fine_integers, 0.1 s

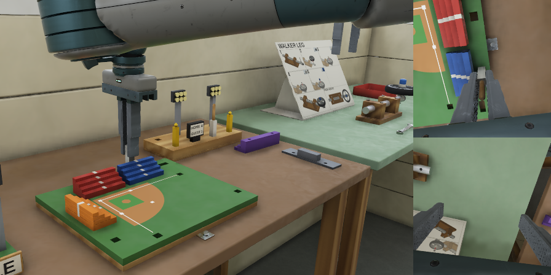R 472 -501 266, 0 0 -100, 0 100 0, 128. L 632 244 73, 0 0 -100, 100 -9 0, 13. Base. Camera -19 803 367, 59 -75 -29, -78 -63 4
47190,-50060,26620,1,-31395,-22,12800,63225,24358,7308,23167,21214,6,1282,0,0,0

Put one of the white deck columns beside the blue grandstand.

47197,-50061,26615,1,-31409,-7,12800,63148,24331,6531,23157,21213,-48,34,2,-4,-5
